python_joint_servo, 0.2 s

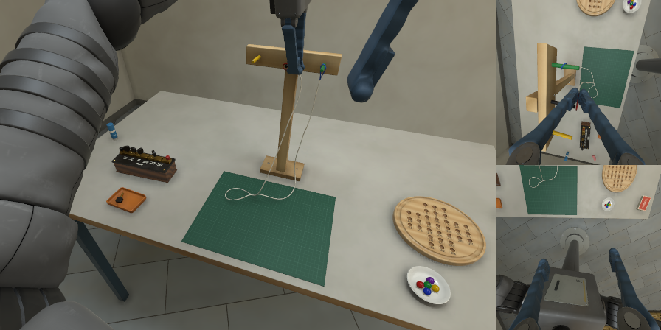R joints 144 16 -93 90 -83 126 -168, 340 0 543, 0 0 -100, 36 -93 0, 124. L joints 117 30 -101 59 -110 115 -92, 672 245 403, 15 -8 -99, -98 -12 -14, 1. Camera 94 42 633, 66 37 -65, 49 -87 0
right.servo_j([2.507, 0.277, -1.618, 1.566, -1.441, 2.204, -2.924])
right.gripper.move(0.124)
left.servo_j([2.042, 0.519, -1.770, 1.035, -1.917, 2.011, -1.611])
left.gripper.move(0.001)

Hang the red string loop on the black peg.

left.servo_j([2.033, 0.496, -1.776, 0.982, -1.916, 2.007, -1.639])
left.gripper.move(0.000)
